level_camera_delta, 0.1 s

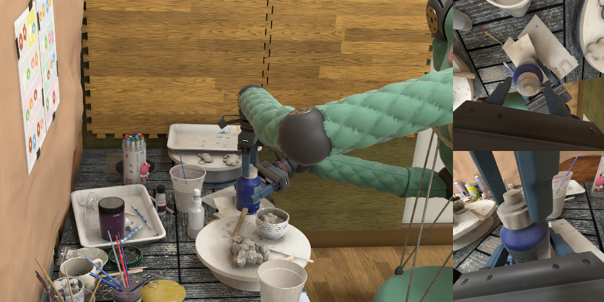R 94 861 1650, -79 30 -53, -56 0 83, 72. L 99 782 1654, 1 100 0, 31 0 95, 66. Camera 1365, 2 41 91, 100 -4 0

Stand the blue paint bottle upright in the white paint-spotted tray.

R500500500500500500490 L500484499500503501500
